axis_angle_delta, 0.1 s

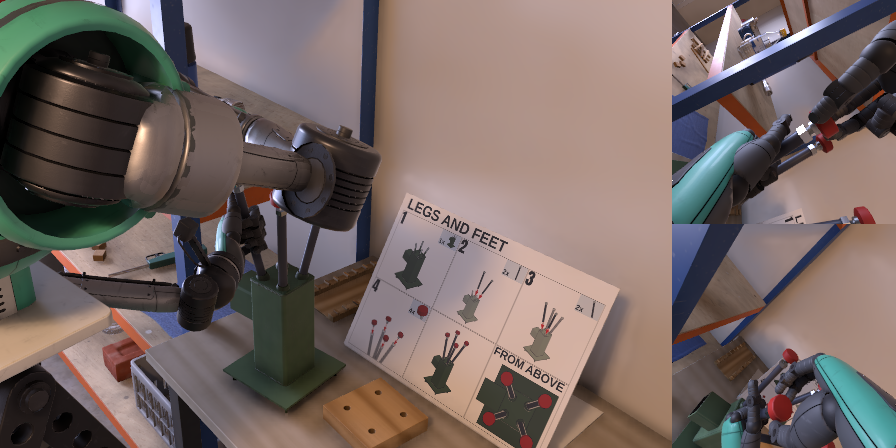R 420 81 394, 14 -15 -98, 99 3 14, 29, tips 13 24 124, 24 69 125, 6 68 124, -9 41 57, -22 40 52. L 481 48 319, 94 -26 22, -29 -95 11, 0, tips 63 -98 77, 23 -44 57, 5 -45 53, -13 -44 54, -28 -41 61. Base. Camera -284 -741 897, 66 58 -48, 66 -75 1

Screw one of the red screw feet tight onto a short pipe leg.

right position: -0.1 0.0 0.1; rotation: 0.02 -1.00 0.08 0.2; gripper: 3.2; thumb: 0.0 -0.1 0.0; index: 0.0 0.1 0.0; middle: 0.0 0.1 0.0; ring: 0.0 0.0 0.1; little: 0.0 0.0 0.0
left position: -0.2 -0.2 -0.2; rotation: 0.29 0.92 0.24 1.5; thumb: 0.1 0.2 0.3; index: 0.0 -0.2 0.0; middle: 0.0 -0.2 -0.1; ring: 0.0 -0.1 -0.2; little: 0.0 0.0 -0.1
base: 0.0 0.0 0.0
